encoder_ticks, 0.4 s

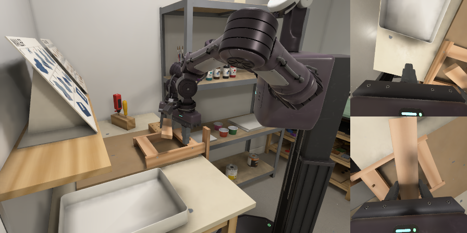R joints 109 20 -117 91 -58 12 58, 546 -37 163, 15 15 -98, 95 25 18, 50. L joints 131 46 -125 123 -72 20 32, 407 197 218, 0 0 -100, 77 -64 0, 0. Torso joints 740. Base. Camera 294 861 574, 21 -91 -36, -97 -22 -1
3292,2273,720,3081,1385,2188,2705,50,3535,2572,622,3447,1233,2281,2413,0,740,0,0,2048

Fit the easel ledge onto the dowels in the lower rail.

3296,2417,783,3236,1424,2057,2979,40,3536,2572,623,3447,1231,2282,2413,0,739,0,0,2048
